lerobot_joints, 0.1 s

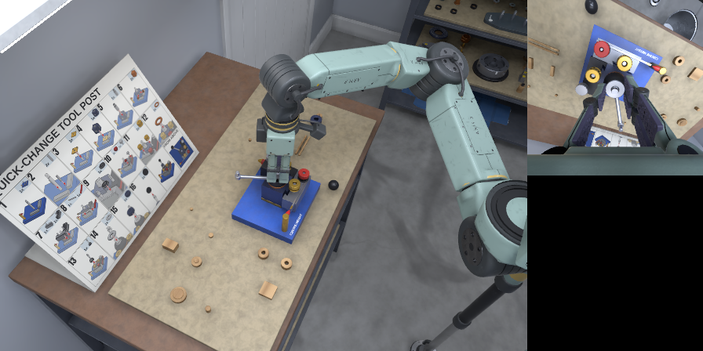R joints 54 106 -71 107 -69 103 -148, 670 16 139, 1 0 -100, -43 90 0, 29. Torso joints 584. Base. Camera 421 551 906, 28 -53 -80, -87 -48 1
{"j1.pos": 54.2, "j2.pos": 105.5, "j3.pos": -70.7, "j4.pos": 106.6, "j5.pos": -69.3, "j6.pos": 103.0, "j7.pos": -148.0, "grip.pos": 24, "t1.pos": 583.8, "forward.pos": 0.0, "left.pos": 0.0, "turn_left.pos": 0.0}

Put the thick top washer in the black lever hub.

{"j1.pos": 54.3, "j2.pos": 105.1, "j3.pos": -71.1, "j4.pos": 107.1, "j5.pos": -69.8, "j6.pos": 102.6, "j7.pos": -147.9, "grip.pos": 16, "t1.pos": 583.8, "forward.pos": 0.0, "left.pos": 0.0, "turn_left.pos": 0.0}
